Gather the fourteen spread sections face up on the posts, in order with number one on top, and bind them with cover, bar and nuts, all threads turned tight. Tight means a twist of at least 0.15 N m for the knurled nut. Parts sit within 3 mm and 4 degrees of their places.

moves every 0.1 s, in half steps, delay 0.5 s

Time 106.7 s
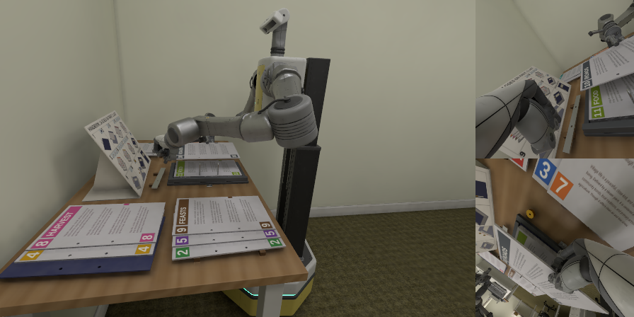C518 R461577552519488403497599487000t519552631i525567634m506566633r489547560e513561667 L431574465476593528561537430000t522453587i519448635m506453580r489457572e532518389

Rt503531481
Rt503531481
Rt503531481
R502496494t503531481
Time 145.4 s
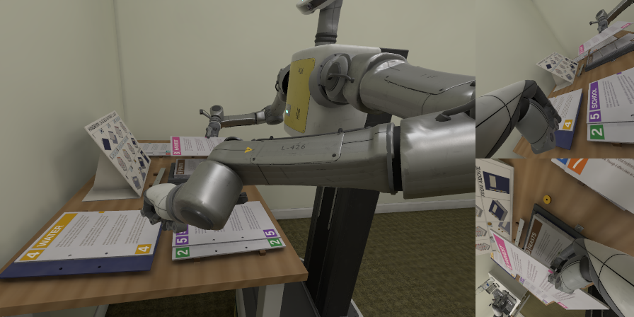C518 R465566538505493400486599492000t519551632i526566634m508565634r488547560e554541597 L462574360474593527564538433000t522453587i519449634m506453580r489457572e565504299

Rt502532480
Rt502532480
R503498500499500502500t502532480
Rt502532480
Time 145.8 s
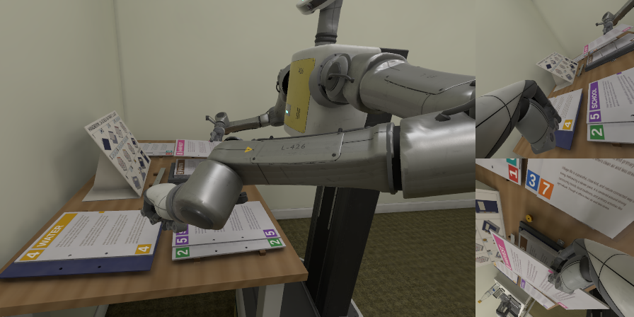C518 R467575553498489401485598490000t519551632i526566634m508565634r488547560e558543595 L462574360474593527564538433000t522453587i519449634m506453580r489457572e565504299

Rt502532480
Rt502532480
Rt502532480
Rt502532480
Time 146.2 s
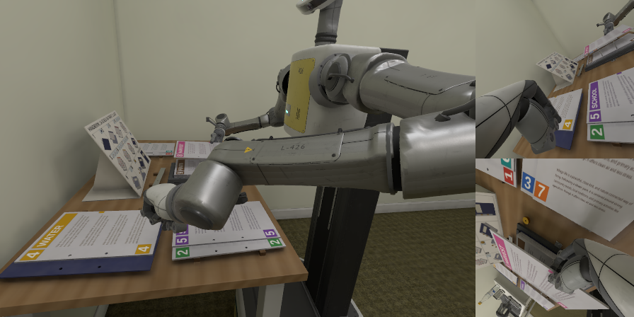C518 R467577554497489401486598490000t519551632i526566634m508565634r488547560e558543595 L462574360474593527564538433000t522453587i519449634m506453580r489457572e565504299

Rt502532480
Rt502532480
R501498498t502532480 L502500497
Rt502532480
Rt502532480
R501496498t503532480
Rt503532480
Rt503532480
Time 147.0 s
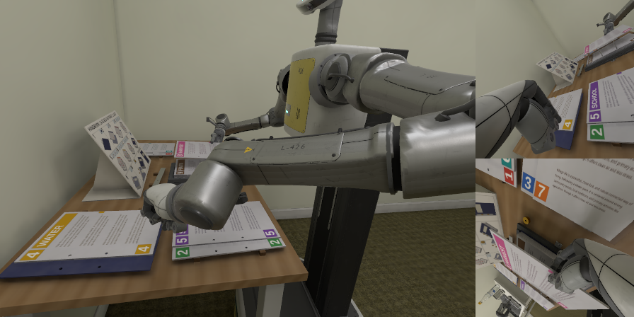C518 R467577554497489401485598490000t519551632i526566634m508565634r488547560e558543595 L462574360474593527564538433000t522453587i519449634m506453580r489457572e565504299

R504494488t503532480
R508490471500498497500t503532480
R510486457501498496500t503532480
R510482452502498497500t503532480
R509486456502498497500t503532480
R508494463t503532480
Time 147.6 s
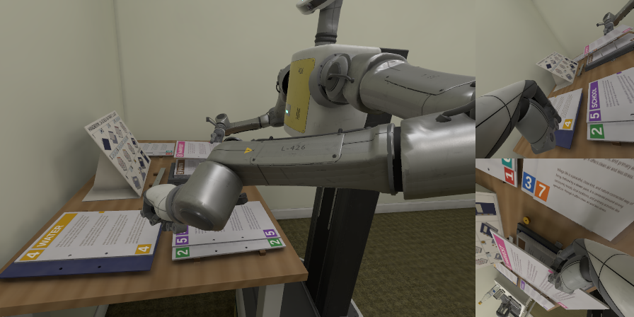C518 R467576553497489401485598490000t519551632i526566634m508565634r488547560e558543595 L462574360474593527564538433000t522453587i519449634m506453580r489457572e565504299

R508500471t503532480
R508504476t503532480
R505512484t503532480
R503518492t503532480
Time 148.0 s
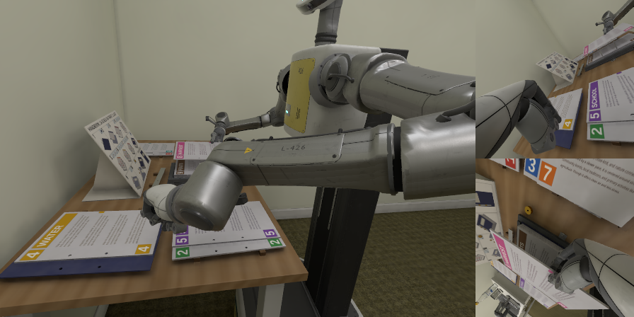C518 R469574544498491400488599491000t519551632i526566634m508565634r488547560e560543595 L462574359474593527564538433000t522453587i519449634m506453580r489457572e565504299

R501514498t503532480
Rt503532480
R503500500500500500500t503532480
Rt503532480
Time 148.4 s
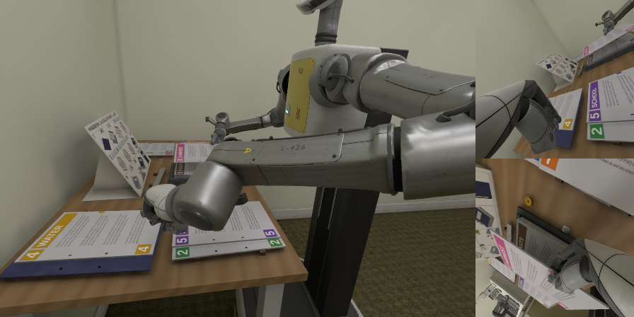C518 R470575538499491400489599492000t519551632i526566634m508565634r488547560e561543595 L462574360474593527564538433000t522453587i519449634m506453580r489457572e565504299

Rt503532480
Rt503532480m498487494
Rt503532480
Rt503532480
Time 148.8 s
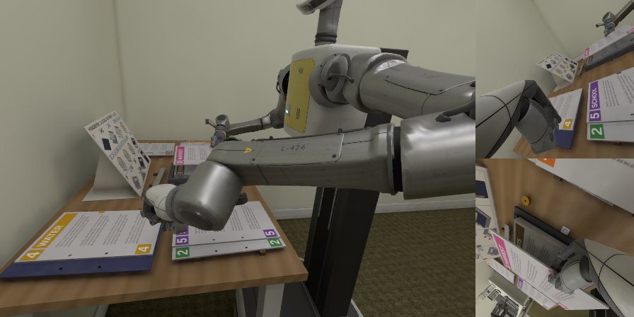C518 R470577537499491400489599492000t519551632i526566634m508565634r488547560e560545594 L462574360474593527564538433000t522453587i519449634m506453580r489457572e565504299

Rt503532480
Rt503532480
Rt503532480
R501502498503500500500t503532479
R501510498511500496500t503532479
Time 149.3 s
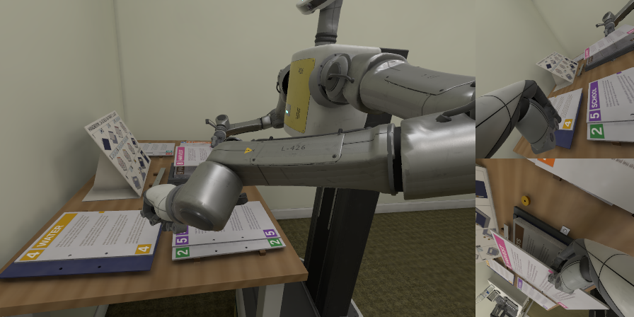C518 R470578537498492400489599492000t519551632i525566634m506565634r488547560e561545594 L462574359474593527564538433000t522453587i519449634m506453580r489457572e565504299

R501514498518500494500t503532480
R501516498521502493500t502531480
R500518500523502493500t501517492i498490497m500493498
R500518500523500493500t500501500i500499500m500499500
R500512500522500494500t500499500i500501500m500501500
R502504501522502497500
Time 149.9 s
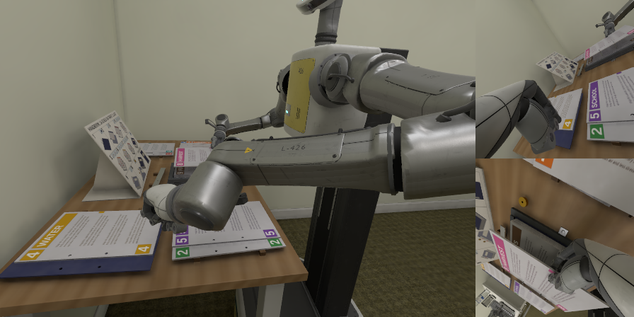C518 R470579537498498400491600498000t519551631i525566634m506565634r488547560e560544595 L462574360474593527564538433000t522453587i519449634m506453580r489457572e565504299

R502500501527502498500t500500499i500501500m500501499
R502498501527500498500i500502500m500501499
R500496500524500498500t499496500i500505500m500505500e480472512
R500494500524500498500t498488501i500506500m500508500r500498505
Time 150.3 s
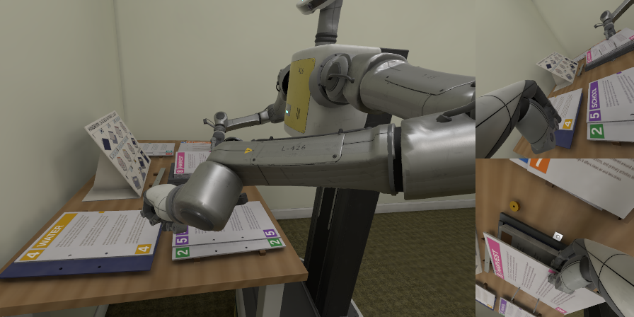C518 R469584537498515401496599515000t519550632i525567635m506566635r488547560e557538598 L462574359474593527564538433000t522453587i519449634m506453580r489457572e565504299

R500496500526500500500t497485502m500508501r500499505 L501498498
R502500501526500500500t498488502i500502501m501507501r501499506
R499502502525500497500i500500501m501507502r501499505
R499502502525500497500i500499500r500499505
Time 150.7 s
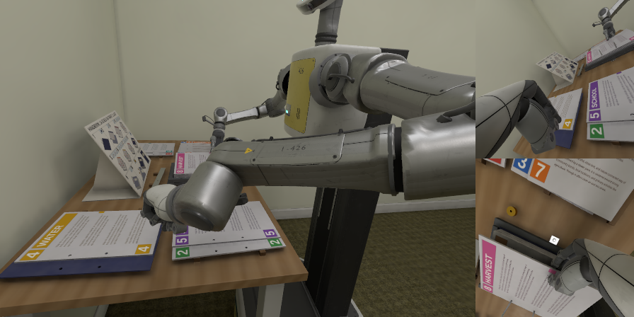C518 R469585537497533406498594533004t518549632i525569635m506568634r488547560e554531602 L462574359474593527564538433000t522453587i519449634m506453580r489457572e565504299

R499502502524500498500t500498500i500498500r500498504
R500502500523500500500i500497500
R500500503520500500500
R498500509516500499500
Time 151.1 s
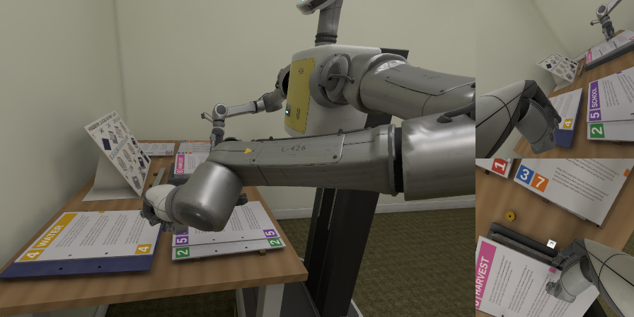C518 R469586538497551414499586551026t516533634i525575635m507576635r489545566e549524604 L462574359474593527564538433000t522453587i519449634m506453580r489457572e565505299

R499500512514500498500i500498499m500502501
R499498512511500499500m500501501
R499484512511500499500m500499500
R500462513513500500500m500496499
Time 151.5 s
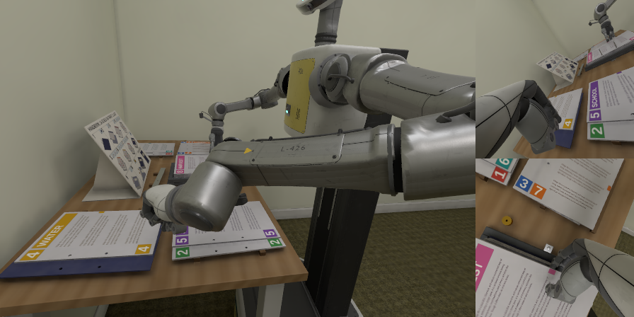C518 R468587538498565424500576565028t515531634i526574636m507576635r489543571e543520605 L462574359474593527564538433000t522453587i519449634m506453580r489457572e565505299

R499442507510502500500m500496499
R498428496506506499500i500499500m500496499
R497434485503510500500m500497500
R495452474500514500500m500497500
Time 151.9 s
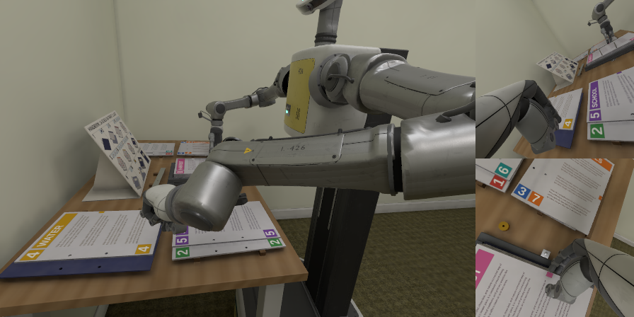C518 R468587541498572431501569572028t515531634i526571635m507578636r489543571e539518605 L462574359474593527564538433000t522453587i519449634m506453580r489457572e565505299

R494472475498512499500m500497500
R497488488
hold
hold
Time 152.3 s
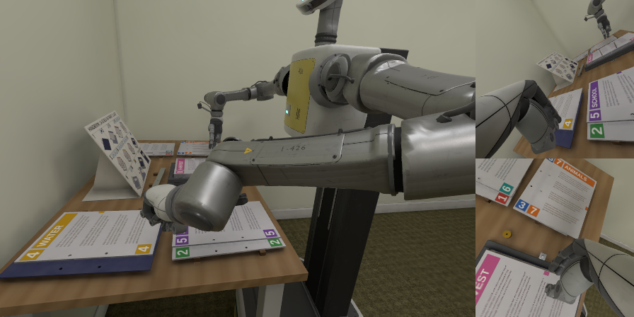C518 R467575542496577436504564577025t515531634i526571635m507573635r489543571e536509606 L462574359474593527564538433000t522453587i519449634m506453580r489457572e565505299

hold
hold
hold
hold
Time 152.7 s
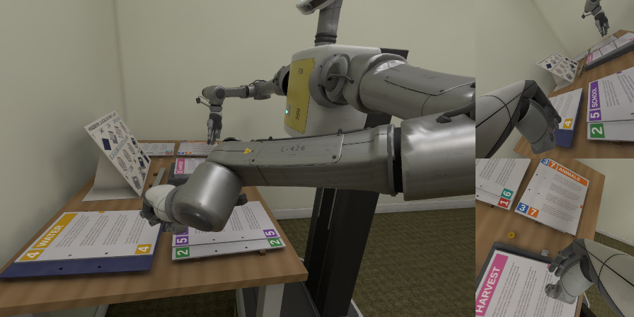C518 R466570538492577436509564576023t515531634i526570635m507570635r489543571e533508606 L461574359474593527564538433000t522453587i519449634m506453580r489457572e565505299

B501497496
B503489486
B506478473
B509467460
B511457448
B512449438
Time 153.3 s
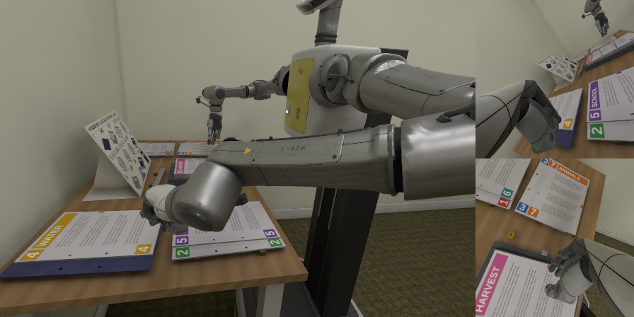C518 R466570538492576436509565576023t515531634i526570635m507570635r489543571e533508606 L462574359474593527564538433000t522453587i519449634m506453580r489457572e565505299

B513444432
B514442429
B514441428
B513443430
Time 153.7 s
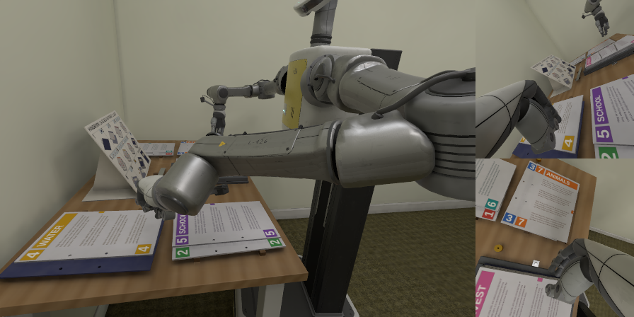C518 R469569554487577437515564575023t515531634i526570635m507570635r489543571e541509617 L451575376476592530559538429000t522453587i519449634m506453580r489457572e550505309

B512448435
B511456445
B510464456
B507474469
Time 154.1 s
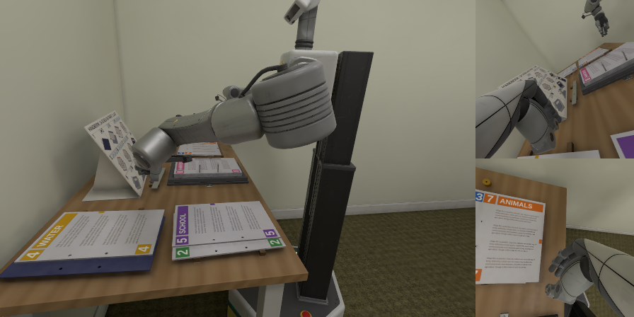C518 R484570598475576441530564570023t515531634i526570635m507570635r489543571e567508645 L431574427483593533544538418000t522453587i519449634m506453580r489457572e514504341

B504486482
hold
hold
hold
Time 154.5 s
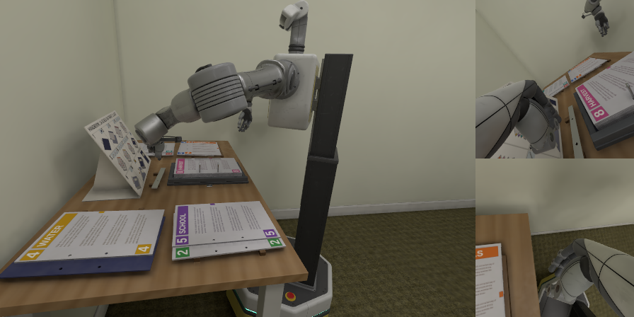C518 R506570636464576446543565563023t515531634i526570635m507570635r489543571e597508665 L421574479489593536527537411000t522453587i519449634m506453580r489457572e486504377

hold
hold
hold
hold
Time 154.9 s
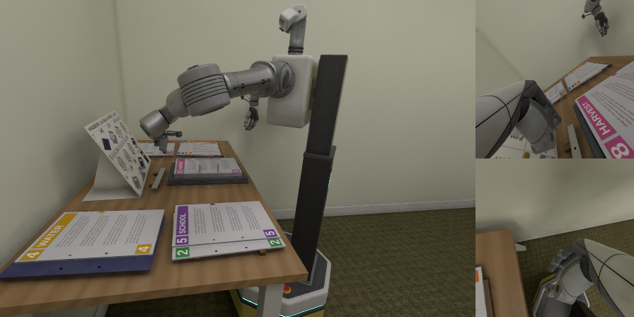C518 R515570647460576449546565560023t515531634i526570635m507570635r489543571e607508671 L420574495492593536521537410000t522453587i519449634m506453580r489457572e479504390

hold
R492498491500504500500 L494496523500502500500
R481496482500510500500 L487494553500504500500
R471496475500516500500 L480494578500506500500
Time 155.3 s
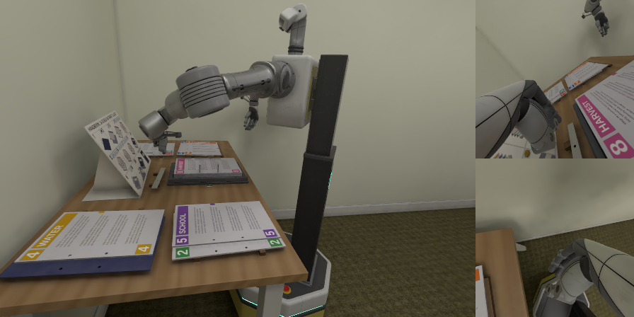C518 R515570646461576449547565561023t515531634i526570635m507570635r489543571e607509671 L420574495492593537521538410000t522453587i519449634m506453580r489457572e479505390

R467496471500518500500 L477494591502508501500
R464496465499520502500 L481492596502508501500
R464494462499522502500 L485492597502506501500
R462494460499522502500 L487494601502506501500
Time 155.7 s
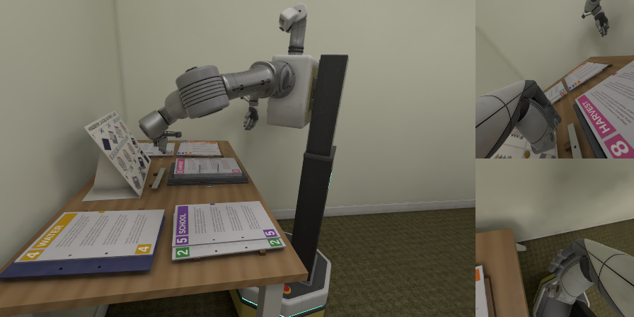C518 R514570645460576449547565560023t515531634i526570635m507570635r489543571e606509671 L420574496492593537521538410000t522453587i519449634m506453580r489457572e477506391

R461496459499522502500 L488498600502506501500
R460498461499522502500 L491500599502508501500
R461498459498522503500 L495502600502508501500
R461500459498522503500 L497502602502506501500
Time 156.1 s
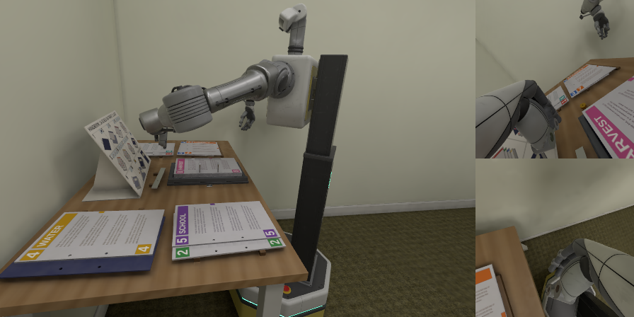C518 R506569639454576455555565553023t515531634i526570635m507570635r489543571e597516672 L415573515494593537516538409000t522453587i519449634m506453580r489457572e466517401

R462500458498522503500 L500504601503506502500
R460502456496522505500e440524489 L501508600503506502500
R460506456498522506500e439514490 L504510599502506501500
R460508456499520504500 L505514598500506503500
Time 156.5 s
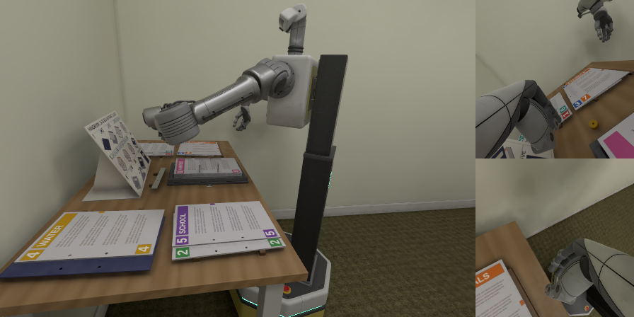C518 R497569631446575463562566542023t515531634i526570635m507570635r489543571e584525671 L412573538497592538511538408000t522453587i519449634m506453580r489457572e456529418

R460512456498520506500 L507518599500506503500
R462522458498520506500 L509524596502506501500
R467528461498518506500 L511532593502506501500
R476534469496514505500 L510544584502506501500
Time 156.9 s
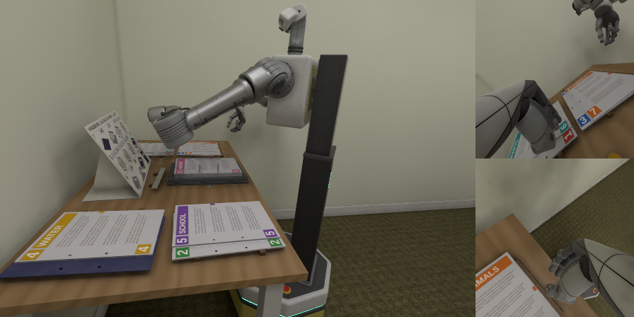C518 R489569624439574470567568532023t515531634i526570635m507570635r489543571e571532669 L412574558498592539506539408000t522453587i519449634m506453580r489457572e448537438

R484536478498510503500 L512554573502504501500
R491532485500506503500 L509556547502502501500
R496524492 L504554524
R499512494 L502542507502500501500
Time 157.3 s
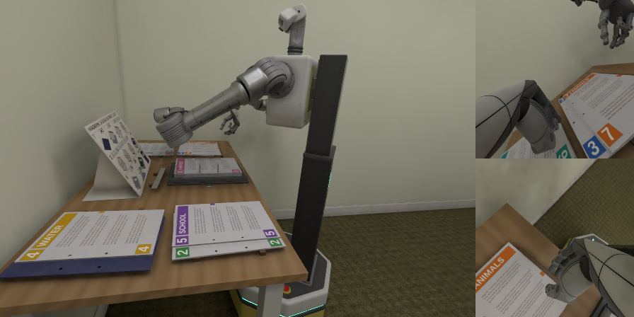C518 R478573614432571481568571519023t515531634i526570635m507570635r489543571e559538664 L413579582500592539500539408000t522453587i519449634m506453580r489457572e444542458

L503530500
R501498498500502500500 L501522496
L502516497
R501500498500500500500 L501516498
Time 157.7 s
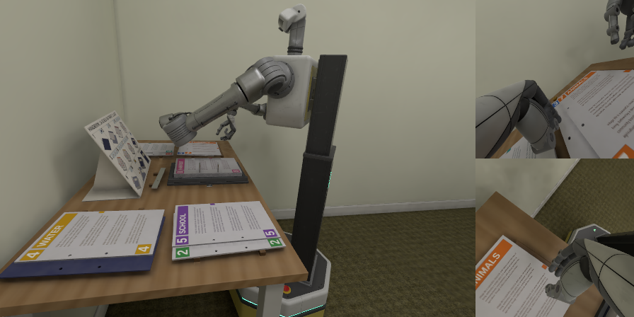C518 R473580610428569486567573512023t515531634i526570635m507570635r489543571e556545660 L415590599502592539497540408000t522453587i519449634m506453580r489457572e445546475

L501518498i499499500
R501498498
L502508497
Li500501500
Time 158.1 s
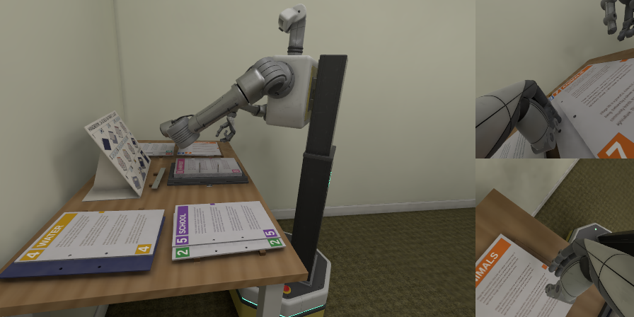C518 R473582609428568487567573511023t515531634i526570635m507570635r489543571e556546659 L415598600502592540496540408000t522453587i519449634m506453580r489457572e447548478

Li500501500
hold
hold
Li500499500
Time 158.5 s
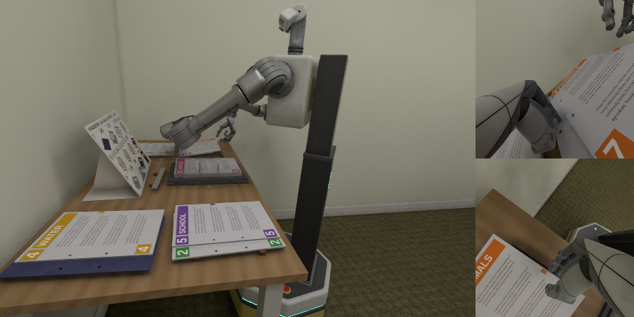C518 R473582609428568487567573511023t515531634i526570635m507570635r489543571e556546659 L415600600501591540496540409000t522453587i519448634m506453580r489457572e447549478

hold
hold
Li499497501
R501502498
R501516498
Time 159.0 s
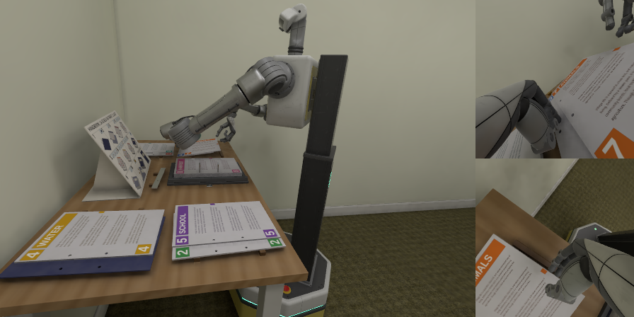C518 R473582609428568487567573511023t515531634i526570635m507570635r489543571e556546659 L415600600501591541496541409000t522453587i519449634m506453580r489457572e448549478

R503534500 Li499498501
R504542501
R502540501
R491528498
R481518495 Li500501500
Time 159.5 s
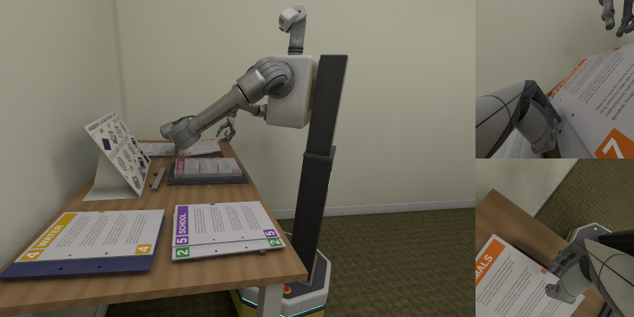C518 R473582609428568487567573511023t515531634i526570635m507570635r489543571e556546659 L415600600501591541496541409000t522453587i519449634m506453580r489457572e448549478

R473510492
R472504493m500499500 Li500499500
R477498494500500503500t501503500i500497500m500496500
R481490495499500507500m500496500
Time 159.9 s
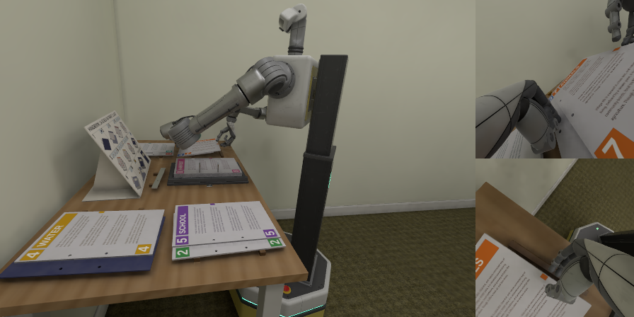C518 R474590609428568487567573511023t515531634i526570635m507570635r489543571e559548658 L415600600501591541496541409000t522453587i518448635m506453580r489457572e448549478

R490482497499500512500t501504500i500496500m500496500 Li499497501
R497478498498500516500i500499500m499500500e520504500
R501482498496500518500t500503500i500502500
R501486498498500516500t500503501m500501500 L501504498
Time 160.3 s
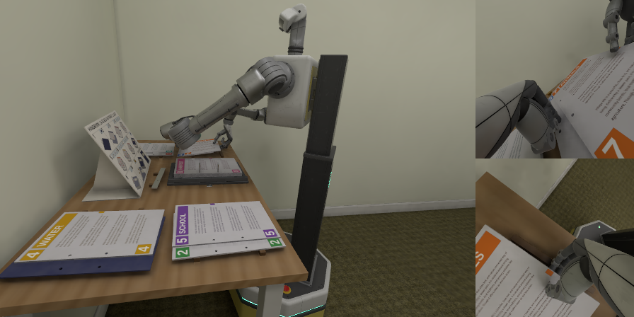C518 R468594608428568487567573511023t515531634i526570635m507570635r489543571e555550656 L415600600501591541496541409000t522453587i519449634m506453580r489457572e448549478

R501488498498500516500t500503501 L501496498
R501488498496500518500t501504500 L501488498
R503490500496500518500t501506499i500501500 L501480498
R503488500498500519500 L502472497i500499500
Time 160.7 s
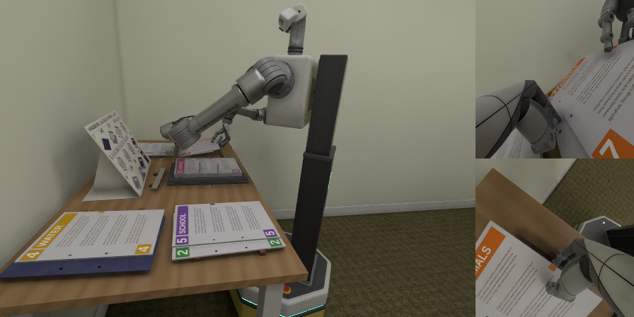C518 R465591608423562486561578511016t516535634i526567635m507567635r489543571e556550655 L415600600501591540496541409000t522453587i519449634m506453580r489457572e448549478

R502490497499500517500t501504500 L502466491
R502490497498500516500 L499458484i500499500
R501490498496500518500t500502500i500501500 L494446465500498500500i500498501
R501490498496500518500t500502499i500499500m500496499 L493436447500496500500i500498501
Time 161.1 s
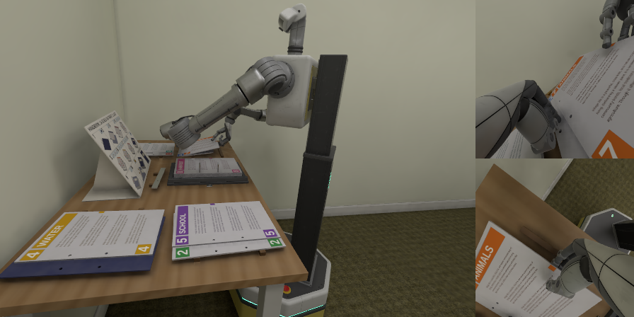C518 R465588608416552485551585509014t517539635i526570635m507569636r489543571e562551656 L415599600502592540497540408000t522453587i518448635m506453580r489457572e447549478

R500490497498500516500t501514494i499492498m499490496r500501498 L491444424500496500500
R500490497498500516500t503528486i498485495m499484492r500500497 L489456407501496498500
R500488497496500518500t504533480i497482493m499481490r500500497 L489468400500496497500e499472410
R502484497496498518500t504531481r500500497 L490474399498496499500e503470411
